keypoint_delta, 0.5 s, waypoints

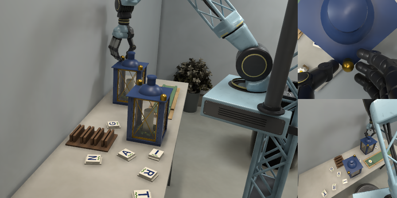R -119 415 1620, 0 100 0, -87 0 -50, 34, tips 0 -30 176, 30 27 178, 0 28 178, -30 27 178. Camera 651, 3 38 92, 100 -7 0

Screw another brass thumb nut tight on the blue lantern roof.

R499499500490500512511500487t500500500i500500500m500500500r500500500
